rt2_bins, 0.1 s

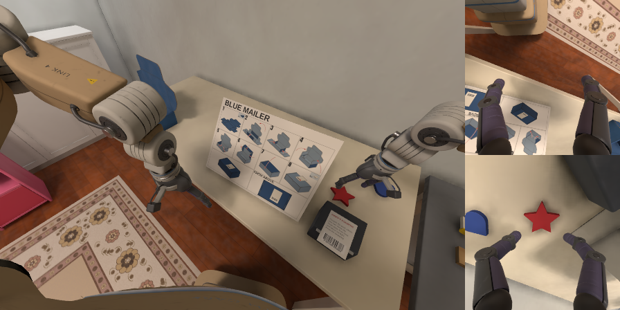R 508 -321 864, 17 5 -98, -27 96 0, 72, tips 0 -45 146, 0 44 146. L 311 196 922, 7 0 -100, 0 100 0, 126, tips 0 75 146, 0 -74 147. Base. Camera 110 -1 1375, 65 16 -74, 22 -97 -2

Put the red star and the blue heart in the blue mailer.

0 131 128 117 128 128 130 124 128 133 128 128 124 128 128 128 128 128 128 128 0 128 128 128 128 128 128 128 128 128
